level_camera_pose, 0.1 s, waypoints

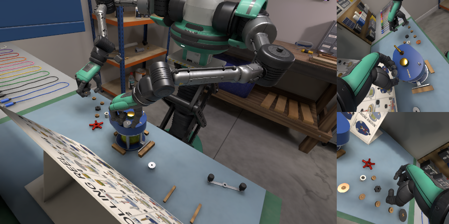R -285 432 634, -1 100 0, -57 -1 -82, 19, tips 17 24 106, 17 71 107, 7 43 74, -10 40 66, -21 39 59. L -85 372 416, -1 100 1, 91 2 -41, 26, tips 14 -26 124, 24 -68 125, 6 -67 125, -10 -40 65, -22 -40 58. Base. Camera 525, 8 60 79, 99 -12 0
R429608409499600500443499418019t500500500i500500500m500500500r500500500l500500500 L479593354499600501591502459026t500500500i500500500m500500500r500500500l500500500 B500500500

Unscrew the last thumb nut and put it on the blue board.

R429608409500600500443499418018t500501501 L479594354499600502567502426026i500501500r499499500l500500501
